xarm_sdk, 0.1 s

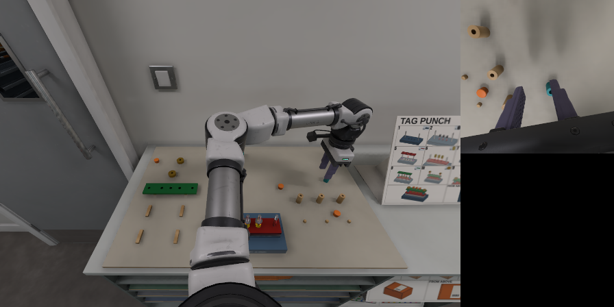R 704 -333 967, -2 1 -100, 100 -1 -2, 38. Base. Head 0 42. Camera 254 0 1455, 74 0 -67, 0 -100 0
arm.set_servo_cartesian([703.9, -333.0, 966.9, -178.9, -0.6, 89.6])
arm.set_gripper_position(290)
base.move(0.0, 0.0, 0.0)
head.move(-0.1, 42.1)

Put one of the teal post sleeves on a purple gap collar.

arm.set_servo_cartesian([720.8, -359.0, 952.9, -179.4, -0.4, 89.6])
base.move(-0.2, -0.1, 0.0)
